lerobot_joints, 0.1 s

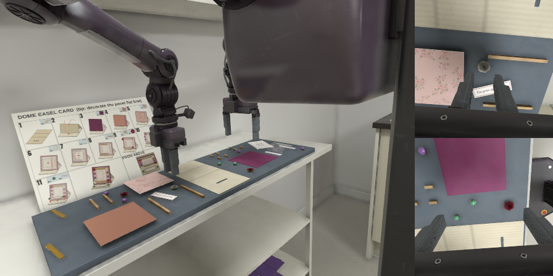R joints 107 50 -120 118 -70 1 65, 411 -211 1028, 0 0 -100, -100 0 0, 110. L joints 96 17 -116 97 -65 3 79, 444 48 978, 0 0 -100, -100 0 0, 27. Torso joints 858. Base. Camera -132 386 1221, 75 -62 -24, -65 -75 -8
{"right_j1.pos": 106.6, "right_j2.pos": 50.2, "right_j3.pos": -119.6, "right_j4.pos": 117.9, "right_j5.pos": -70.3, "right_j6.pos": 1.4, "right_j7.pos": 65.3, "right_grip.pos": 100, "left_j1.pos": 96.4, "left_j2.pos": 17.3, "left_j3.pos": -116.2, "left_j4.pos": 97.5, "left_j5.pos": -65.2, "left_j6.pos": 2.6, "left_j7.pos": 79.3, "left_grip.pos": 25, "t1.pos": 858.1, "forward.pos": 0.0, "left.pos": 0.0, "turn_left.pos": 0.0}

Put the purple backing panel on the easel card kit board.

{"right_j1.pos": 106.6, "right_j2.pos": 50.2, "right_j3.pos": -119.6, "right_j4.pos": 117.9, "right_j5.pos": -70.3, "right_j6.pos": 1.4, "right_j7.pos": 65.3, "right_grip.pos": 100, "left_j1.pos": 95.7, "left_j2.pos": 17.1, "left_j3.pos": -116.5, "left_j4.pos": 97.0, "left_j5.pos": -64.7, "left_j6.pos": 2.1, "left_j7.pos": 79.0, "left_grip.pos": 25, "t1.pos": 858.0, "forward.pos": 0.1, "left.pos": 0.1, "turn_left.pos": 0.0}
